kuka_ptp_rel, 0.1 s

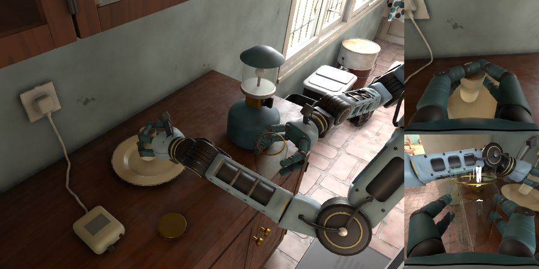R joints 26 -2 -73 95 21 -28 91, 329 301 120, 24 94 -24, 97 -24 4, 70, tips 19 -41 130, 19 45 131, -19 45 131, -19 -41 131. L joints 6 39 4 87 -113 25 -119, 633 432 106, 96 -11 -27, -12 -99 0, 0, tips 19 16 131, 19 6 120, -19 -27 131, -19 27 132. Torso joints 739. Camera 103 838 661, 49 -58 -65, -76 -65 1

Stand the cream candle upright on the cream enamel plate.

R: GRIP(55.1)
L: PTP_REL {A1 0.02, A2 -0.07, A3 -0.36, A4 -0.56, A5 0.90, A6 -0.52, A7 -1.03}
